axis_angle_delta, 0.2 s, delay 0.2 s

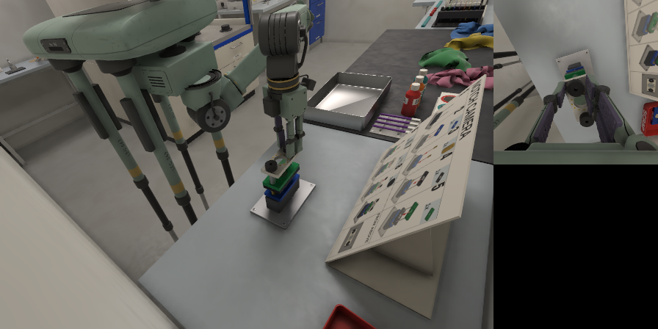R 520 -77 167, 0 0 -100, 90 -43 0, 34. Base. Camera 722 -529 532, -46 62 -64, 86 48 -16

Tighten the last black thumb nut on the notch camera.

position: 0.0 0.0 0.0; rotation: 0.00 0.00 1.00 11.5; gripper: 1.7
base: 0.0 0.0 0.0
